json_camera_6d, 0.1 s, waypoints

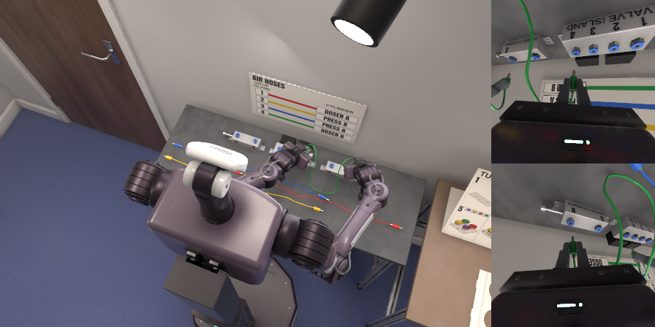R 414 9 1646, 1 -17 99, -100 8 3, 13. L 238 -52 1682, 53 -22 82, -74 -58 32, 12. Base. Camera 1642, -6 -42 -90
{"right": {"position": [0.414, 0.009, 1.646], "rotation": [0.083, 0.983, 0.164, -0.996, 0.080, 0.027], "gripper": 0.013}, "left": {"position": [0.238, -0.052, 1.682], "rotation": [-0.405, 0.780, 0.477, -0.744, -0.584, 0.323], "gripper": 0.012}, "base": [0.000, 0.000, 0.000]}

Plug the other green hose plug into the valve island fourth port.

{"right": {"position": [0.415, 0.020, 1.669], "rotation": [0.083, 0.983, 0.165, -0.996, 0.079, 0.032], "gripper": 0.000}, "left": {"position": [0.239, -0.043, 1.707], "rotation": [-0.416, 0.773, 0.480, -0.738, -0.595, 0.319], "gripper": 0.000}, "base": [0.000, 0.000, 0.000]}
